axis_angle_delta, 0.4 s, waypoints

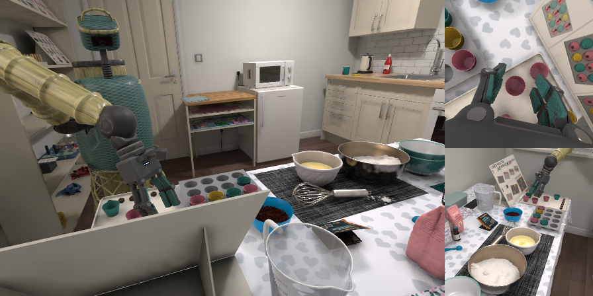R 889 -90 84, 37 19 -91, 45 -89 0, 59. Base. Camera 1374 -228 424, -77 53 -37, 58 81 -5

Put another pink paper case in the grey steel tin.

position: 0.4 0.1 -2.7; rotation: 0.66 0.48 -0.58 0.1; gripper: 5.8
base: 0.0 0.0 0.0
